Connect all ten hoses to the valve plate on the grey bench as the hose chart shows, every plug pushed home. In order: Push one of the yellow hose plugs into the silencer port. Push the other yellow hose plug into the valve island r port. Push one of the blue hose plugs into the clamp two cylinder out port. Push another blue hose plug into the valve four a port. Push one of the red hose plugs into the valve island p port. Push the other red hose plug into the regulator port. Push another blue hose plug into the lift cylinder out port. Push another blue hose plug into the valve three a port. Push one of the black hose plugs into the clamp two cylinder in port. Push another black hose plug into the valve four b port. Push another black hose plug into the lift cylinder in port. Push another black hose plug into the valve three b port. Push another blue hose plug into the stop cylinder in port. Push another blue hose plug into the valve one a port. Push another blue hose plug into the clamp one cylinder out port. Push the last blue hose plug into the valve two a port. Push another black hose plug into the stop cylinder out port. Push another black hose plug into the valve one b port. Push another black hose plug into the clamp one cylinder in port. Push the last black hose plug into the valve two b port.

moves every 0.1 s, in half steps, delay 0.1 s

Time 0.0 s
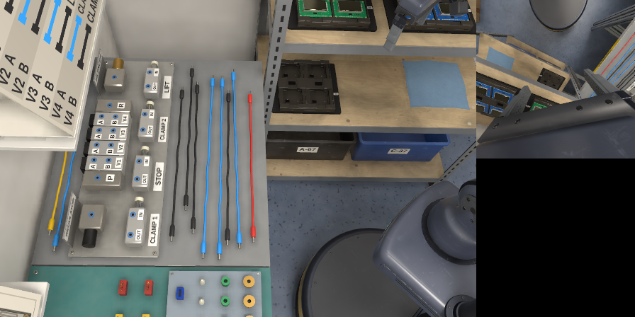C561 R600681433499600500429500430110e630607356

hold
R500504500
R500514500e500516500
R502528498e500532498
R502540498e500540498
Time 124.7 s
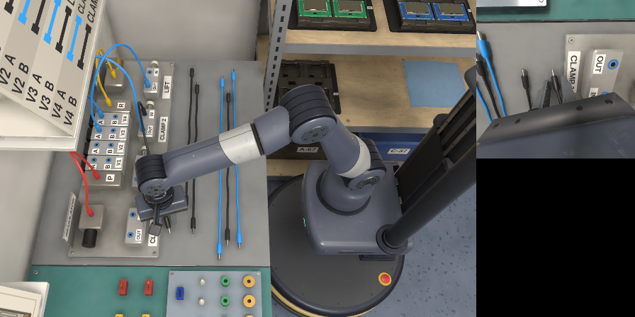C561 R465764346502600491405499470023e541679374

hold
hold
hold
hold
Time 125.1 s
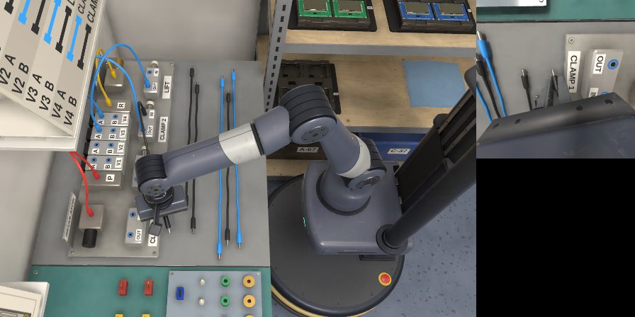C561 R465764346502600491405500470012e541679374

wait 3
R499480508506500503500
R495462520513500506500
R486446545521500507500
R473440567527500508500
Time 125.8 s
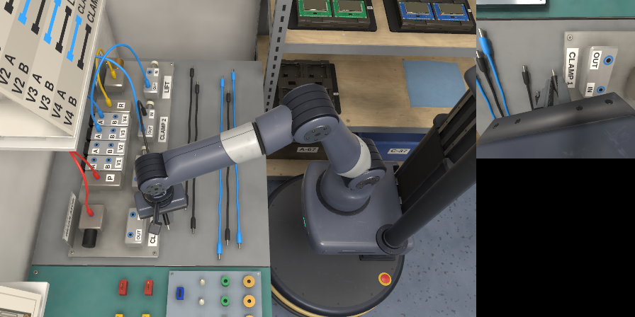C561 R465760348500600496405499470012e542678374

R461446582529500510500
R454460589529500510500
R449470594529500510500
R445476596529500510500
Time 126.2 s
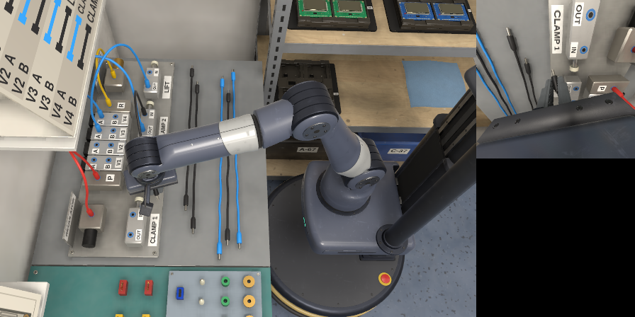C561 R457749365494598516405499470012e541678376

R443480593529500510500
R441484595531500510500
R441488593531500512500
R440492591531500512500
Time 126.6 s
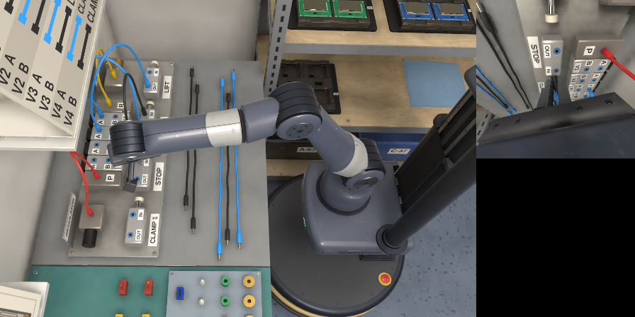C561 R444745386488592537405500470012e534683379

R438496591531500510500
R438502593531500510500
R444508592531498512500
R453514585529496512500
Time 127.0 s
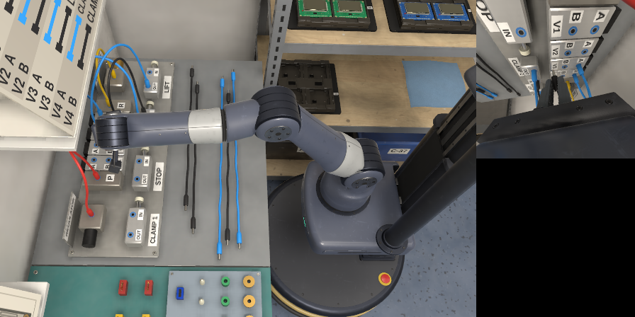C561 R430744406482580557405500470012e525690382

R471520567521492509500
R486522545513490506500
R497512522506492503500
hold
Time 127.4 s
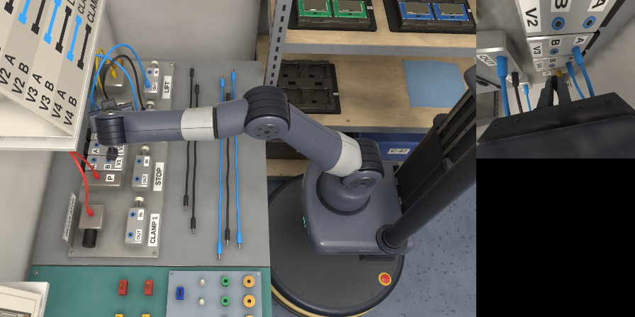C561 R423748421474568568406499465012e522693385

hold
hold
hold
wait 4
R502502500
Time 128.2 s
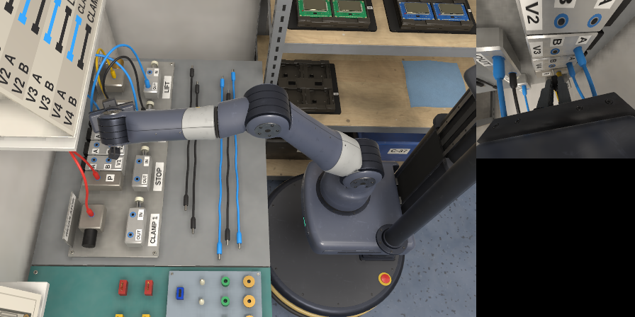C561 R423748421473568568407499464012e522693385

R502506500502500500500
R500510502
R502512502
R502514502
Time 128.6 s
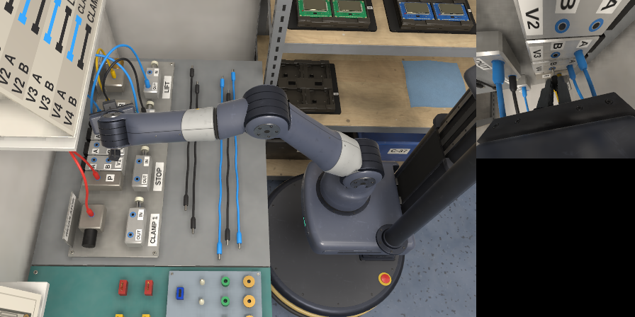C561 R423750422473567569407499464012e522693385

R502516500
R502512500
R502510500
hold
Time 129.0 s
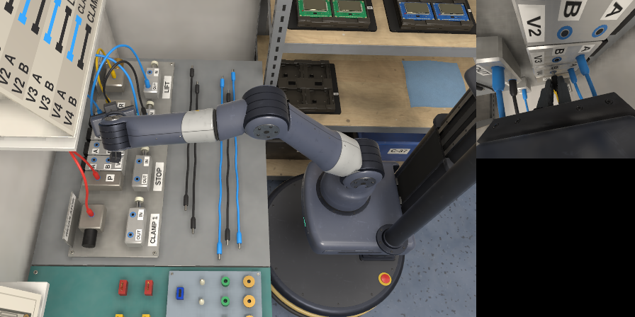C561 R423752421472566569407499464012e522694385

hold
R502514500
R502524500
R502530500
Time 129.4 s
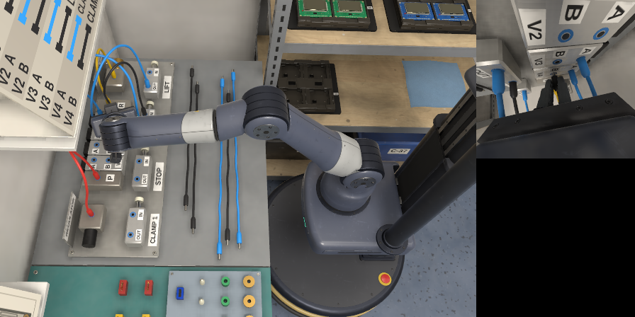C561 R423753421472566570407499464012e521694385

R502536500
hold
R502526500
R502516500
R502506502
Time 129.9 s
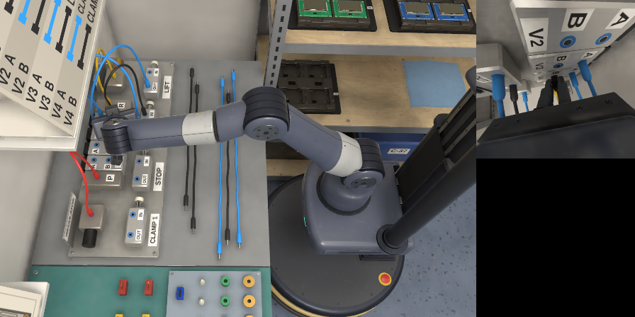C561 R423754421472565570407498464012e521694385

R502498500
R502494500
hold
hold
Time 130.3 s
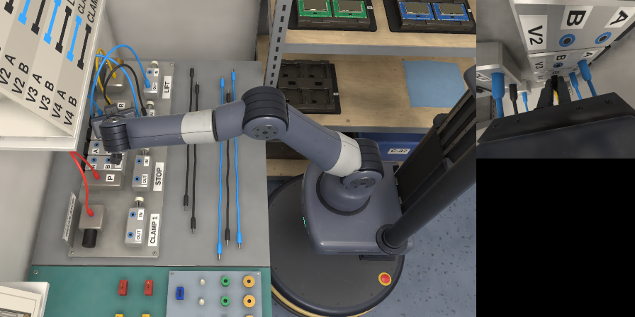C561 R423754422473567569407499464012e521694385

R502494500500500502512
R502496500
hold
hold
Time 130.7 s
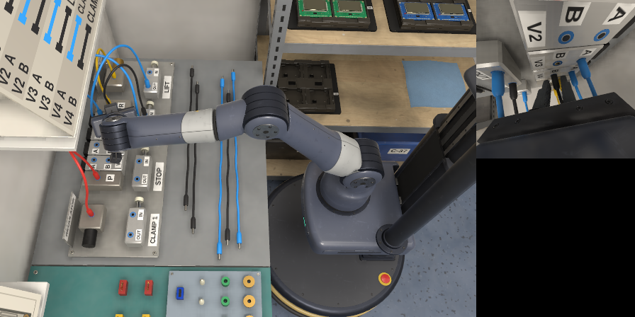C561 R423754422472567569407498464024e522694385

hold
hold
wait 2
R508486487494508497500
R518472470488516496500
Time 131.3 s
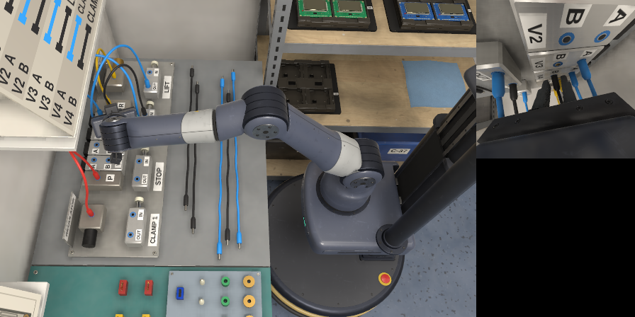C561 R423754421473568569406499465024e521694385

R535464448483512494500
R553464434479504493500
R567472434475488491500
R576482445471474488500
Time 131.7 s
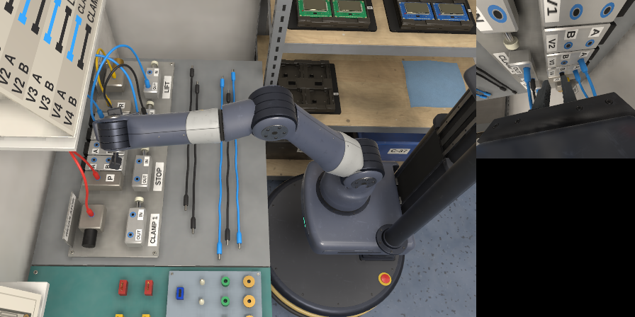C561 R434746407480579557405499468024e529686382

R573490467471464488500
R566498486474458486500
R556504505476456485500
R550506517478456483500
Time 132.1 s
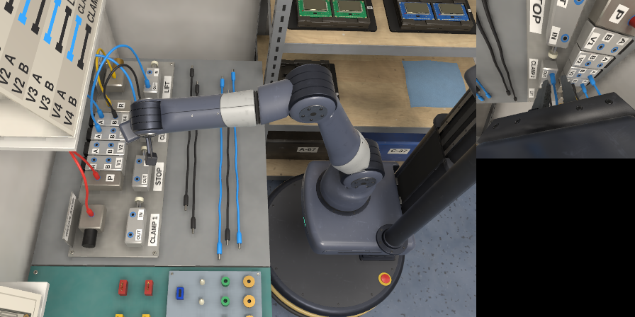C561 R447745403475589537417499445024e543676385

R547508526480454481500
R540508531482454482500
R538508537484454480500
R535510539488454480500
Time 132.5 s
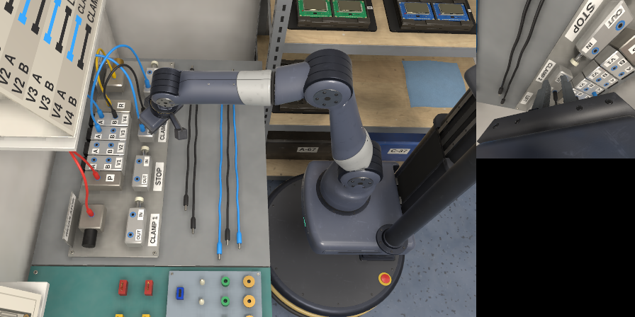C561 R456747409478596515441499420024e551672392

R533510541489454478500
R531510542491454479500
R529510544493454479500
R526510546495452477500
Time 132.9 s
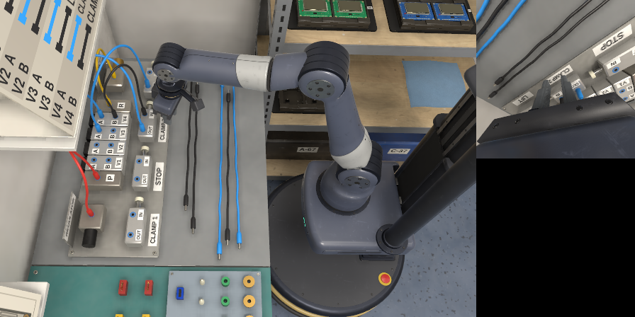C561 R463749418490600502472499404024e550673397

R524512546499452476500
R522512547501454478500
R520510545503454478500
R520508547505454478500
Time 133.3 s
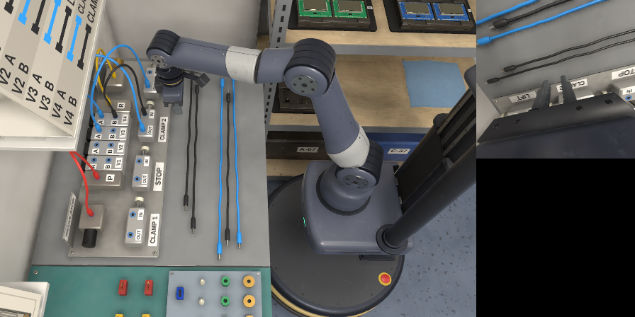C561 R468752428507600500508500400024e544677403

R516508544505454478500
R514508546507452479500
R512508546511452479500
R512508546512454481500
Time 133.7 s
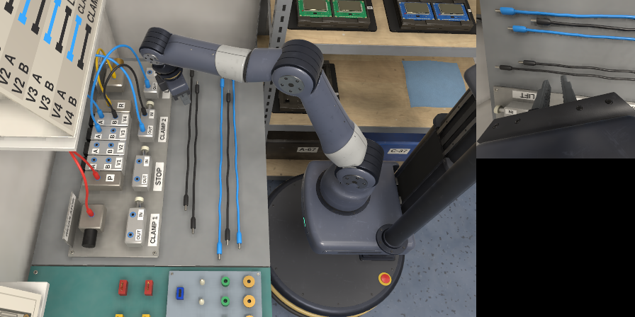C561 R471754438522597510543500410024e538681406

R510508546512454481500
R508506545514454482500
R506506545516454484500
R506506545518454486500
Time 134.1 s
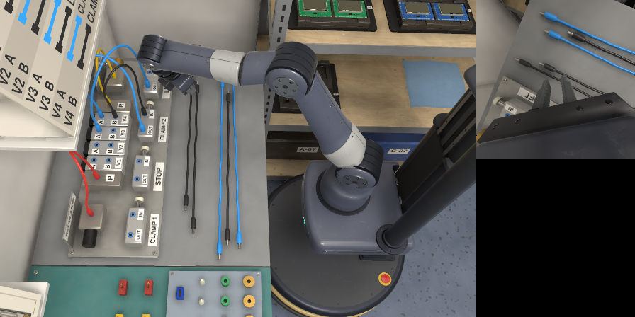C561 R473756448528591529572500431024e535683406

R504506545520454488500
R502506545519452490500
R502506545521454491500
R502506547523454493500
